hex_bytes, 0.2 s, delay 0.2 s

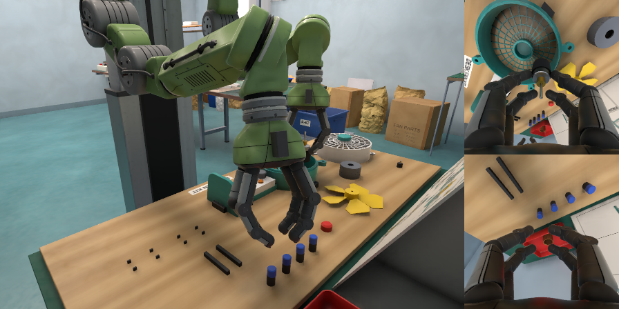R 56 244 330, 9 94 -32, 97 -1 23, 22, tips 18 -20 145, 18 18 145, -18 18 144, -18 -18 145. L 169 242 651, -3 98 -20, 98 -1 -21, 29, tips 19 22 147, 18 -23 147, -18 -14 145, -18 15 145. Base. Camera 351, -1 37 93, 100 2 0

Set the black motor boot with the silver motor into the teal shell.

8607E67E080384B838C398008008008008008008008008008008008007F6797832828805841E30800800800800800800800800800800800800800800800
